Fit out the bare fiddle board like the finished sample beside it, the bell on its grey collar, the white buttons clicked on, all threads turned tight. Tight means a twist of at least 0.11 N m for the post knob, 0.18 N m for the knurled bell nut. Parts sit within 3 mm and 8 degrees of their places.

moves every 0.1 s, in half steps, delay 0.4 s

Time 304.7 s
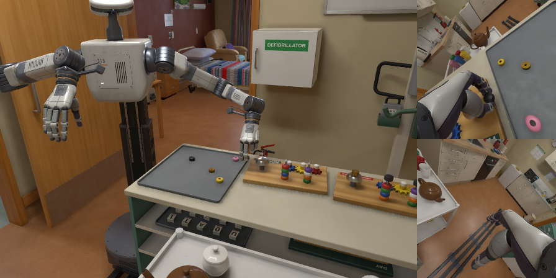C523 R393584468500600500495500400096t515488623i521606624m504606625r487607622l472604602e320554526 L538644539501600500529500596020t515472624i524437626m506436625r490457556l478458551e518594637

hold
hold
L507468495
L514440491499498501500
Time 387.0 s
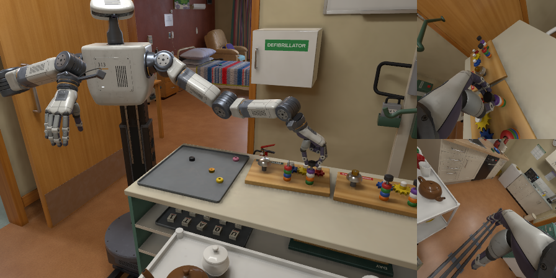C523 R393587468500600500495500400096t515488623i521606624m504606625r487607622l472604602e320557526 L595633501500600500407500537020t517471624i524435626m506436625r490460558l479460553e519597571

L501500501497552500500
L500500503
L500502503500504500500
Lt499491498r499499499l500499500
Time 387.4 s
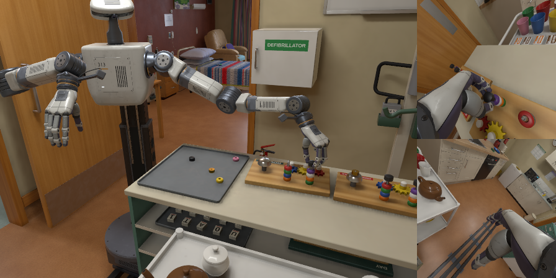C523 R393587468500600500495500400096t515488623i521606624m504606625r487607622l472604602e320557526 L595633501500600500452500588019t516470624i524436626m506436626r490458556l478459551e523592576

Lt499490498
L501502501501496501500t499495499i499504499m500503499
L500502500501490501500t500501500i500499500m500499500r501501500l500501500
L500502500501468501500t500502500i500497500m500498500e489530512
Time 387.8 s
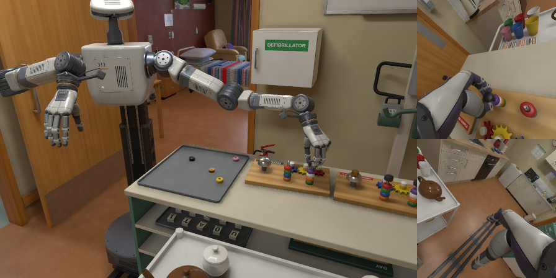C523 R393587467500600500495500400096t515488623i521606624m504606625r487607622l472604602e320557526 L596633501500600499466501594020t516471624i524436626m506436626r490458556l478459551e524588573

L500502500501436501500t500504500i500496500m500496500
L500502500500412500500i500497500e478550512
L499500499500404500500t500501500i500497500m500496500r500500501l501500501
L497500497500400500500t500501500m500498500r500501504l501501504
